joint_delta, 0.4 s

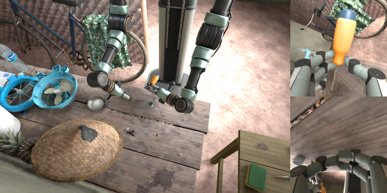R joints 15 0 69 21 -99 115, 434 -150 719, -26 36 -89, -44 -87 -23, 0, tips 0 -8 129, 12 7 131, -12 4 130. L joints 22 -8 36 56 -97 -103, 363 -45 753, -45 -85 -28, -23 42 -88, 11, tips 0 16 144, 12 -14 146, -12 -10 146. Torso joints 746. Camera 856 131 1497, -49 -21 -85, -28 96 -7

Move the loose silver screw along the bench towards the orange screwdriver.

R531509426578496725500t500502499i500497499m500500499 L495499509500498504489t500476488i500522490m500511496
